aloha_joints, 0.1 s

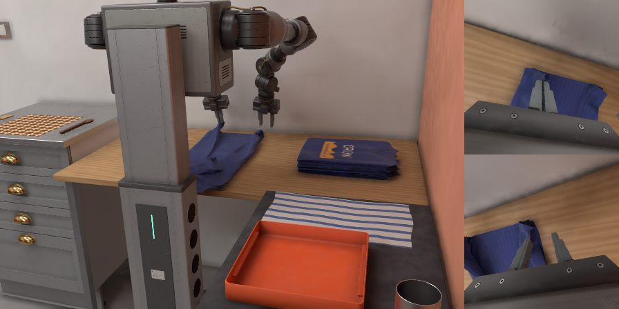R joints 86 15 -125 75 -41 -10 -25, 645 -154 79, 33 9 -94, -3 -99 -11, 40. L joints 81 3 -117 58 -48 -8 -29, 669 71 76, 33 -7 -94, 3 -100 9, 2. Torso joints 841. Base. Camera -1286 -639 628, 89 30 -33, 31 -95 -4
[1.412, 0.048, -2.040, 1.008, -0.846, -0.137, -0.503, 0.02, 1.499, 0.268, -2.174, 1.316, -0.713, -0.174, -0.435, 0.36, 0.841, 0.000, 0.000, 0.000]

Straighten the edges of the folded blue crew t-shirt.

[1.432, 0.128, -2.018, 1.100, -0.823, -0.140, -0.503, 0.00, 1.499, 0.268, -2.174, 1.316, -0.713, -0.174, -0.435, 0.36, 0.841, 0.000, 0.000, 0.000]
